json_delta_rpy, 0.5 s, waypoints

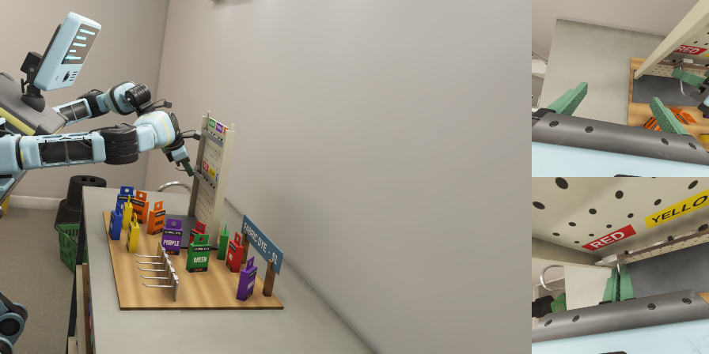R 636 123 1040, 54 33 -78, 13 -94 -31, 3. L 543 264 1092, 56 0 -83, 1 -100 0, 110. Base. Camera 438 -1658 1420, 25 95 -19, 96 -22 17

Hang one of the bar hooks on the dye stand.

{"right": {"position": {"x": 9.6, "y": 0.7, "z": -10.5}, "rotation": {"roll": 0.6, "pitch": 0.5, "yaw": -0.9}, "grip": 0.00}, "left": {"position": {"x": -0.1, "y": 0.0, "z": 0.1}}}
